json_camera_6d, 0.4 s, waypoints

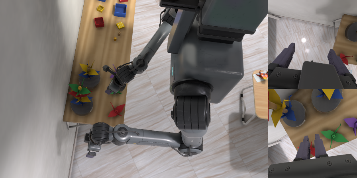R -127 5 1686, -43 35 83, 39 -76 52, 17. L -192 249 1468, -30 37 88, 8 -91 41, 94. Base. Camera 2484, 10 -40 -91
{"right": {"position": [-0.127, 0.005, 1.686], "rotation": [-0.813, -0.550, -0.190, 0.390, -0.758, 0.522], "gripper": 0.017}, "left": {"position": [-0.192, 0.249, 1.468], "rotation": [-0.950, -0.197, -0.241, 0.084, -0.908, 0.410], "gripper": 0.094}, "base": [0.000, 0.000, 0.000]}

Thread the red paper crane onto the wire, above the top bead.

{"right": {"position": [-0.072, 0.111, 1.705], "rotation": [-0.667, -0.721, 0.187, 0.729, -0.581, 0.360], "gripper": 0.017}, "left": {"position": [-0.192, 0.249, 1.468], "rotation": [-0.950, -0.197, -0.241, 0.084, -0.908, 0.410], "gripper": 0.094}, "base": [0.000, 0.000, 0.000]}
